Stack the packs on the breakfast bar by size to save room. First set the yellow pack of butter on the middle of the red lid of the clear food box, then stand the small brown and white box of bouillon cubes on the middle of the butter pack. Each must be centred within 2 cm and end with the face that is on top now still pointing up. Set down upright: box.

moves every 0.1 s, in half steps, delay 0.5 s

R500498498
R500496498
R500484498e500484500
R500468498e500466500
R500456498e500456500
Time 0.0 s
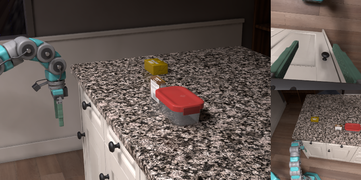C519 R422679660500600500468500595080e371608629

R498448498e500454500
R498448500e500456500
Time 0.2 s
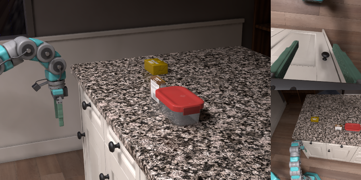C519 R422679660500600500468500595080e370608629

R500454500e500458500
R502458498e500458500
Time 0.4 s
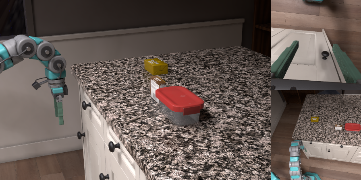C519 R422675659500600500468500595080e371604629

R500458498e500458500
R500458498e500460500
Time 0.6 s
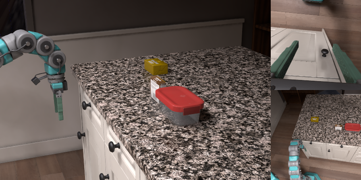C519 R422670659500600500468500595080e370599629

R500460498e500460500
R500468498e500462500
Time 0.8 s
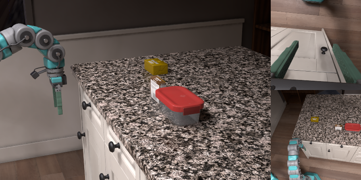C519 R422665660500600500468500595080e370597629

R500482498e500474500
hold
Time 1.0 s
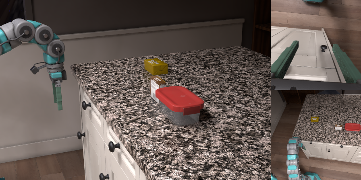C519 R422661660500600500468500595080e371592629

hold
hold
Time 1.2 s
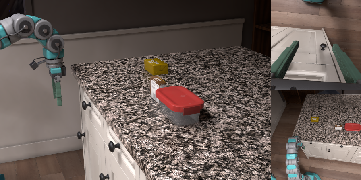C519 R422655660500600500468500595080e371585629

hold
hold
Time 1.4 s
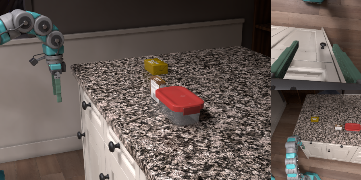C519 R422653660500600500468500595080e371583629

R501492494496496498500
R503482488493490493500
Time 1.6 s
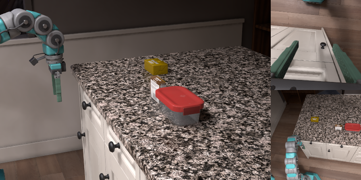C519 R422653660500600500468500595080e371582629

R508470483487480487500
R512462477482472482500
R517454473476468480500
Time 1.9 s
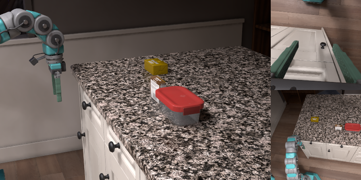C519 R422653660500600500468500595080e371582629

R521446474472464479500
R525442474470462481500
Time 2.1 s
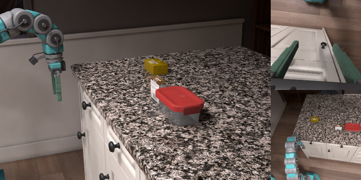C519 R423651659502600497464504593080e369581630

R528440477467460483500
R532440479465460487500
